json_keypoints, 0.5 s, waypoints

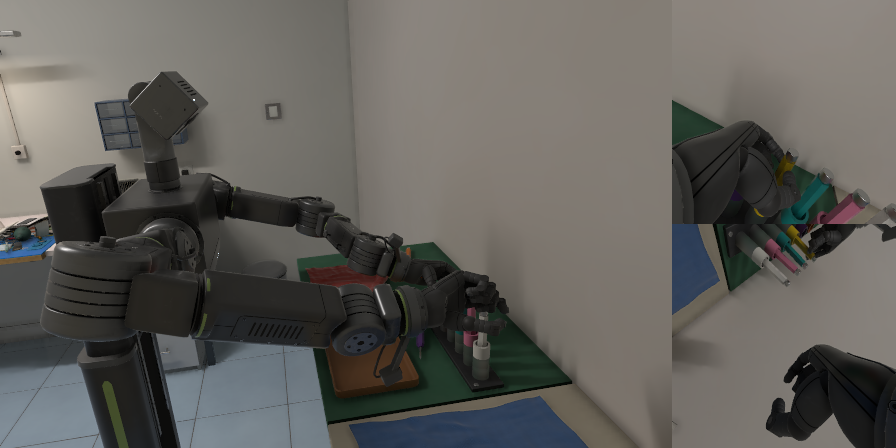R 560 -483 242, 84 -54 -4, 54 84 2, 13, tips 14 22 91, 14 57 92, 6 37 63, -8 34 55, -18 33 50. L 618 -181 117, 49 -76 -43, -83 -55 3, 6, tips 15 -25 91, 15 -49 92, 5 -37 56, -8 -35 50, -18 -34 45. Base. Camera 288 -980 564, 11 94 -32, 99 -14 -7
{"right": {"points": [459.5, -418.2, 246.7, 551.5, -496.8, 241.7, 569.2, -469.3, 242.3], "thumb": [14.2, 21.8, 90.7], "index": [14.3, 57.3, 91.8], "middle": [5.6, 36.9, 62.5], "ring": [-8.4, 34.1, 55.4], "little": [-17.9, 32.9, 49.8]}, "left": {"points": [559.6, -90.5, 169.3, 607.5, -188.5, 117.7, 628.8, -174.3, 116.9], "thumb": [15.0, -25.0, 90.9], "index": [15.1, -49.2, 92.2], "middle": [5.3, -37.0, 56.2], "ring": [-8.2, -34.6, 49.7], "little": [-17.8, -33.8, 45.1]}, "base": [0.0, 0.0, 0.000]}

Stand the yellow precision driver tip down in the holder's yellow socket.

{"right": {"points": [459.6, -418.2, 246.7, 551.6, -496.7, 241.7, 569.2, -469.4, 242.2], "thumb": [14.2, 21.4, 90.5], "index": [14.4, 56.8, 91.7], "middle": [5.6, 37.0, 62.1], "ring": [-8.4, 34.1, 55.5], "little": [-17.5, 32.5, 49.4]}, "left": {"points": [559.0, -90.6, 167.4, 604.7, -190.0, 115.8, 630.3, -172.9, 114.8], "thumb": [14.9, -20.9, 91.3], "index": [15.0, -53.4, 92.5], "middle": [5.2, -37.0, 55.8], "ring": [-8.2, -34.6, 48.7], "little": [-17.8, -33.8, 44.1]}}
